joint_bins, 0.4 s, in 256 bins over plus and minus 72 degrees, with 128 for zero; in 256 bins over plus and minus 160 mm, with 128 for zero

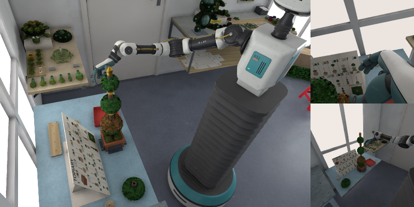R joints 24 52 68 70 -51 34, 558 -565 393, 43 57 -70, 75 -65 -8, 54, tips 15 11 125, 23 81 126, 6 81 125, -10 40 66, -22 39 60. Torso joints 454. Base. Camera 1036 241 1197, -53 -46 -71, -73 68 11

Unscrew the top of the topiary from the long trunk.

158 122 126 91 93 141 122 128 131 128 128 124 128 128 124 128 128 128 129 129 128 128 128 128 128 128
